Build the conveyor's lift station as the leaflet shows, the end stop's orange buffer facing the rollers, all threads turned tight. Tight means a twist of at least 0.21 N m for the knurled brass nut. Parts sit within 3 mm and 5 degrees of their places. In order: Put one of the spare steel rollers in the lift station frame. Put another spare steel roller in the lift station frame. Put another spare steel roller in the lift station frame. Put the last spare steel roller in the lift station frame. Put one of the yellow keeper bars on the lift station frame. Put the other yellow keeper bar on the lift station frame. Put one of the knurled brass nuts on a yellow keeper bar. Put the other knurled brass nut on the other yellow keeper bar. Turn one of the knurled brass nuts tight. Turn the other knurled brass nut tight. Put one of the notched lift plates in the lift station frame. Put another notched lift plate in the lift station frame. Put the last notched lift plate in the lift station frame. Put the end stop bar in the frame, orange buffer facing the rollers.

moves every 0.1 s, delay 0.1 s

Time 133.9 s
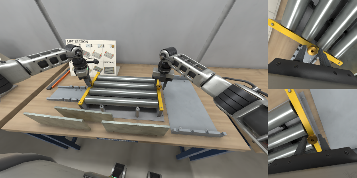C546 R540601352500600500599500484041e576552290 L426601361500600500537500407042e394541297 E511546

R500500500500445500500 L500499500500446500500
R500500500499445500500e500497501 L500500500500445500500
R500500500499445500500 L500500500500445500500
R500499500500446501500 L500500500500446500500
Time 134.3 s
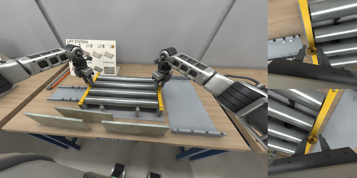C546 R540602352500600500580500561041e577550291 L426601361500600500593500463042e394541297 E511546

R501500500500446500500 L500500500500446500500
R500500500500445500500 L500500500500446500500
R500500500499445500500 L500501500500445500500
R500500500499446500500 L500500500500445500500
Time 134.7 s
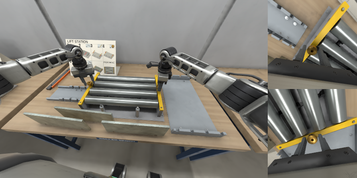C546 R540601352500600500511500599041e577548291 L426601361500600500591500540042e394541296 E511546

R500500501500446500500 L500500500500446500500
R500500500500445500500 L500500500499446500500e501499501
R500500500499445500500 L500500500499445500500
R500500500499445500500 L500500500500445500500
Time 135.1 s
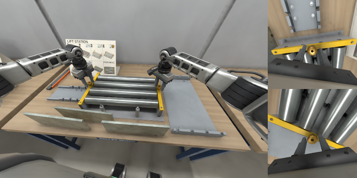C546 R540601352501600500436500577041e578545291 L426601361500600500534500594042e394542296 E511546

R500500500500449500500e501500500 L500501500500449500500
R500500500500468500500 L500500500500468500500
hold
R500500500500498500500
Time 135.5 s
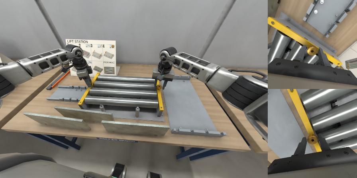C546 R540601352500600500402500520041e578545291 L426601361500600500467500595042e394543296 E511546

R500500500500500500483 L499500500500500500482
hold
L500500500
hold
